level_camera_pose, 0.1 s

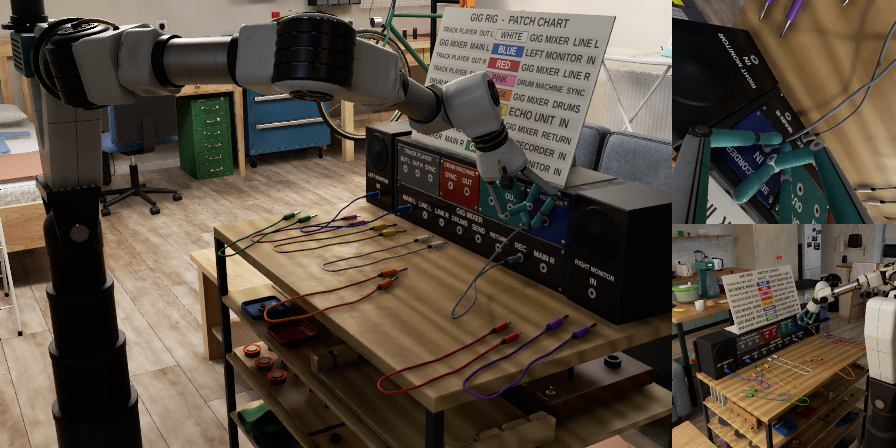R 346 457 1328, 44 87 24, -76 22 61, 27, tips 0 -9 179, -38 -22 122, -4 6 177. Base. Camera 569, -1 31 95, 100 2 0
R587614582544587524424522561027t500500500i500500500m500500500 B500500500

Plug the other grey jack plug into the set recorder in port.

R587614582544587524424522561000t500500486i541523543m495498486
